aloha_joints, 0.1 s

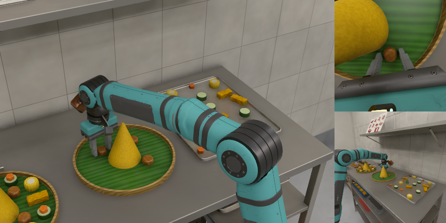R joints -25 16 88 0 76 6, 738 322 27, 0 0 -100, -34 94 0, 44. Base. Camera -423 566 1023, 75 -31 -58, -37 -93 2
[-0.445, 0.271, 1.540, -0.001, 1.328, 0.098, 0.40, 0.000, 0.000, 0.000]

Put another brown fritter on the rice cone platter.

[-0.444, 0.270, 1.539, -0.001, 1.330, 0.097, 0.40, 0.000, 0.000, 0.000]
